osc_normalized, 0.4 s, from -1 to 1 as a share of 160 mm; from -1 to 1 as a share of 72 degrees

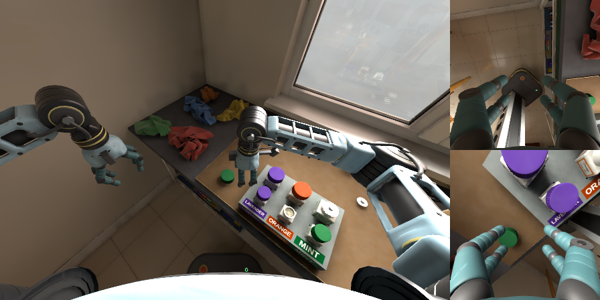R 394 -65 125, -1 0 -100, -100 -8 1, 59, tips 19 -38 131, 19 37 131, -19 38 131, -19 -38 131. L 364 297 193, 0 0 -100, 68 -73 0, 51, tips 19 34 131, 19 -34 131, -19 -34 131, -19 34 131. Base. Head 0 51. Camera 130 1 582, 63 0 -78, 0 -100 0

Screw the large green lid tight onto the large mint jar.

[0.168, 0.198, -0.287, -0.001, 0.001, 0.097, -0.07, 0.000, 0.000, 0.000, 0.000, 0.000, 0.000, 0.000, 0.000, 0.000, 0.000, 0.000, 0.000, 0.000, 0.000, 0.000, 0.000, 0.000, 0.000, 0.08, 0.000, 0.000, 0.000, 0.000, 0.000, 0.000, 0.000, 0.000, 0.000, 0.000, 0.000, 0.000, 0.000, 0.000, 0.000, 0.000, 0.000]
